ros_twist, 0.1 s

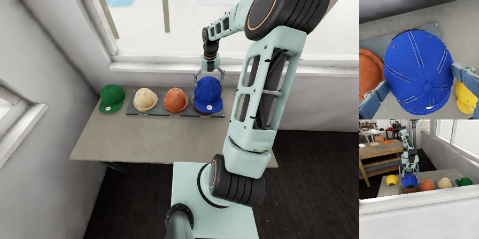R 585 -22 210, 1 -15 -99, 0 -99 15, 134. Base. Camera -11 138 730, 53 2 -85, 4 -100 0

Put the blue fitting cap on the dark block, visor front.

twist: {linear: {x: 0.009, y: 0.003, z: -0.095}, angular: {x: 0.00, y: 0.08, z: -0.09}}
gripper: {position: 0.110}
cmd_vel: {linear: {x: 0.000, y: 0.000}, angular: {z: 0.00}}
